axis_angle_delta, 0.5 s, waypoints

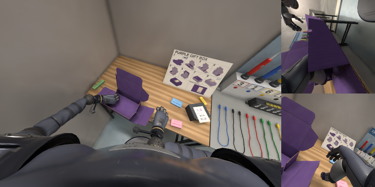R 317 -73 146, 46 2 -89, 83 -35 43, 52, tips 15 13 124, 21 80 126, 4 80 126, -13 81 122, -28 83 110. L 479 241 20, 72 -21 -66, 28 96 -1, 0, tips 13 -35 123, 18 -48 125, 4 -48 124, -13 -47 122, -28 -49 110. Base. Head 5 59. Camera 115 5 723, 52 5 -85, 9 -100 0

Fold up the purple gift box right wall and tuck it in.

right position: 0.2 0.0 -0.1; rotation: -0.44 0.77 -0.46 0.3; gripper: 5.2; thumb: 0.0 0.0 0.0; middle: 0.0 0.0 0.0; ring: 0.0 0.0 0.0; little: 0.0 0.0 0.0
left position: 0.0 -0.1 -1.2; rotation: -0.02 -0.78 0.62 0.6; thumb: 0.5 -2.4 -0.9; index: 0.1 1.2 -0.6; middle: 0.1 0.3 -0.2; ring: 0.0 -0.1 0.0; little: 0.0 0.0 0.0
base: 0.0 0.0 0.0
